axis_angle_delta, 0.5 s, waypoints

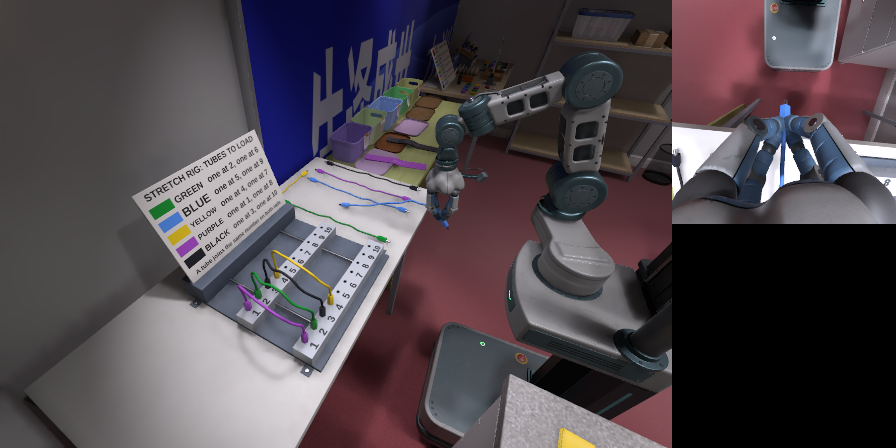R 394 -104 915, -16 1 -99, 67 74 -10, 2, tips 0 -8 160, 11 0 160, 0 13 160, -15 0 159. Base. Camera 384 711 1515, 31 -69 -66, -91 -42 1

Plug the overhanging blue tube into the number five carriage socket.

position: -2.8 0.8 14.8; rotation: -0.04 -0.65 0.76 27.4; gripper: 0.0; thumb: 0.0 1.2 -0.6; index: -1.3 0.0 -0.7; middle: 0.0 -1.5 -0.7; ring: 1.3 0.0 -0.6
base: 0.0 0.0 0.0
